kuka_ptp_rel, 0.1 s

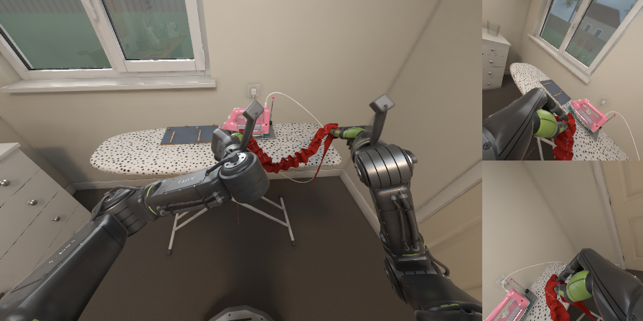R joints 25 34 -4 138 -1 -98 109, 498 -327 1153, 89 22 -41, 24 -97 0, 0, tips 15 34 125, 17 47 124, 7 45 65, -10 43 57, -22 42 52. L joints 65 5 -68 117 -6 -116 142, 503 -49 1153, 76 -50 -41, -55 -83 0, 0, tips 9 -39 125, 17 -51 125, 6 -45 65, -10 -42 58, -21 -41 52. Torso joints 459. Base. Head -6 43. Camera 107 -11 1433, 73 -7 -68, -10 -100 0

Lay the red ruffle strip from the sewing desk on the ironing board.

SET_base({forward 22.9, left -2.7, turn_left 0.03})
